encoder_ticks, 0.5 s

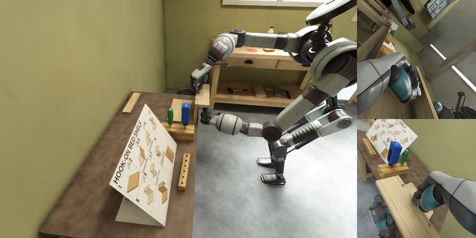R joints 121 14 -87 87 62 -66 48, 805 200 177, 1 1 -100, 86 51 1, 0, tips 19 56 151, 31 60 153, 10 64 153. L joints 54 7 -22 69 54 94 70, 743 249 125, 19 2 98, 1 -100 2, 0, tips 24 -46 134, 27 -67 136, 9 -56 79. Torso joints 377. Base. Camera 793 1188 727, 10 -77 -62, -99 -14 1
3420,2205,1060,3040,2757,1297,2595,0,19,56,151,31,60,153,10,64,153,2668,2123,1801,2830,2659,3113,2848,0,24,-46,134,27,-67,136,9,-56,79,377,0,0,2048

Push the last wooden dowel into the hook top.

3412,2204,1054,3038,2754,1302,2594,0,27,93,129,28,35,139,7,49,146,2669,2124,1803,2847,2658,3102,2836,0,28,-73,117,34,-42,116,9,-56,79,377,0,0,2048
